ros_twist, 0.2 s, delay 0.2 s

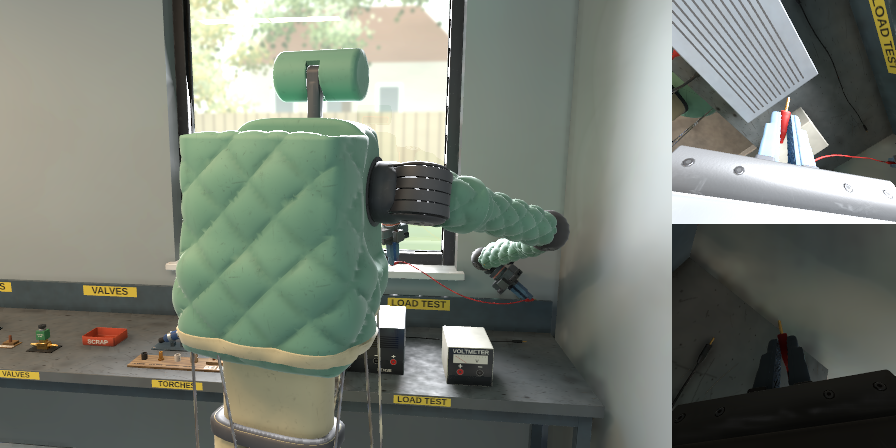R 940 -478 189, -7 -79 -61, -36 -55 75, 10. L 643 -51 355, 14 -4 -99, 82 -56 14, 10. Base. Camera -1035 -503 762, 92 36 -16, 37 -93 0

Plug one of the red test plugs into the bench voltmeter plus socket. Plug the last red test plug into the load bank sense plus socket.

right_twist: {linear: {x: 0.001, y: 0.001, z: -0.001}, angular: {x: 0.00, y: 0.00, z: 0.00}}
right_gripper: {position: 0.000}
left_twist: {linear: {x: 0.001, y: 0.000, z: -0.001}, angular: {x: 0.00, y: 0.00, z: 0.00}}
left_gripper: {position: 0.000}
cmd_vel: {linear: {x: -0.056, y: 0.228}, angular: {z: 0.04}}
